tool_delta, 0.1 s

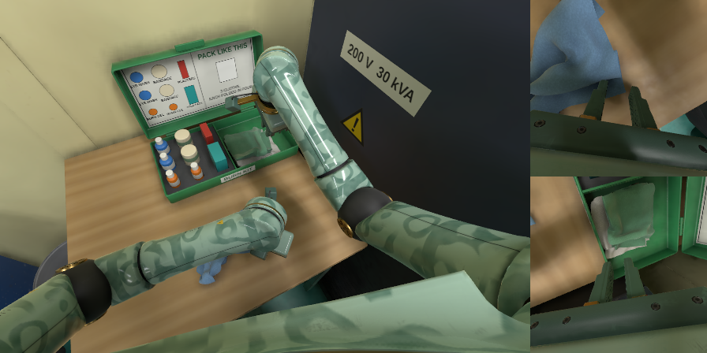R 6 451 455, -7 95 32, -40 -32 86, 17. L 7 589 194, 6 98 16, 92 0 -38, 32. Base. Head -11 56. Camera 616, 0 83 56, 100 0 0

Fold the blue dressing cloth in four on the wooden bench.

R500500500 L496501505 B500500500 E500500
